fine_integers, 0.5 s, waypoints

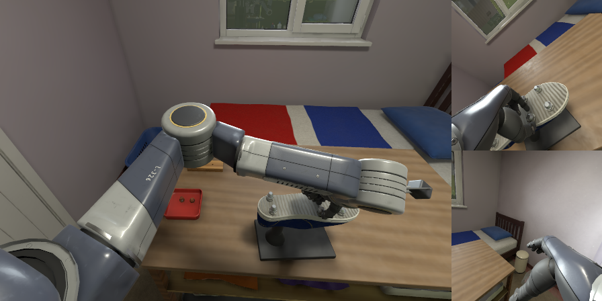R 302 -503 373, 61 8 -79, 60 -70 39, 96, tips 15 -12 123, 21 106 124, 4 106 125, -13 107 122, -28 104 102. L 496 -73 194, 0 -1 -100, -94 -35 0, 13, tips 16 -27 124, 15 -67 126, 6 -43 74, -10 -40 65, -21 -39 59. Base. Head 22 39. Camera 112 29 636, 72 29 -63, 37 -93 0
30176,-50266,37338,25788,11204,9293,9600,1494,-1202,12307,2111,10565,12424,395,10633,12532,-1255,10668,12163,-2815,10436,10223,49622,-7305,19441,25763,-17914,127,1342,1562,-2664,12410,1533,-6691,12587,588,-4320,7358,-975,-3975,6542,-2091,-3905,5919,0,0,0,3783,6826

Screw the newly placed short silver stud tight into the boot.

30182,-50237,37328,25769,11213,9295,9600,1492,-1201,12307,2112,10562,12425,393,10631,12533,-1256,10666,12164,-2815,10434,10224,49430,-7292,19295,30709,-6756,-76,1358,1556,-2661,12406,1519,-6653,12583,576,-4335,7386,-979,-3980,6559,-2154,-3898,5873,0,-2,0,3780,6826
